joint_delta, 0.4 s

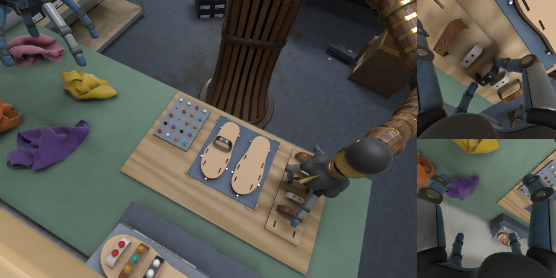R joints 93 92 -68 109 95 -95 -43, 555 -607 350, 28 1 -96, 47 87 14, 195, tips 0 -110 179, 109 0 179, 0 109 179, -109 0 179. L joints 37 73 -83 88 73 -96 119, 750 178 68, 0 0 -100, -34 -94 0, 73, tips 0 46 179, 146 0 158, 0 -47 179, -143 0 160. Torso joints 266. Camera 945 -174 743, -42 0 -91, -13 99 6

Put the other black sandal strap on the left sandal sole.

Rt500500500m500500500 L500497498500496502499473t500489500i500500500m500512500r497500497
